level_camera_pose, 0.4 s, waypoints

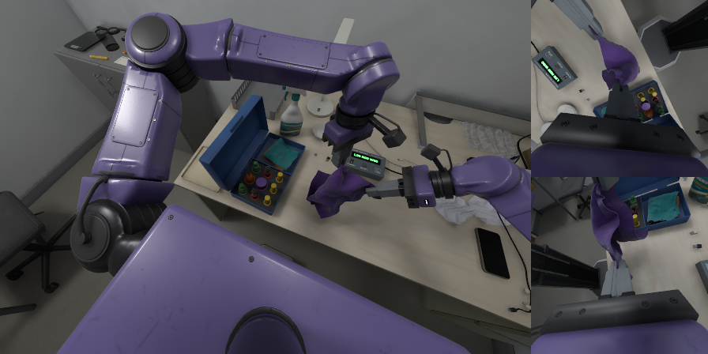R 294 449 197, -73 66 17, 37 18 91, 2. L 190 386 255, 12 98 -14, -90 5 -43, 3. Base. Head 25 62. Camera 698, 0 88 47, 100 0 0
R574612299427566517537518591002 L548596314512598486410505457003 B500500500 E500500

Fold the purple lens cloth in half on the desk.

R576608298439577517539511591003 L544597313517598487425503433001
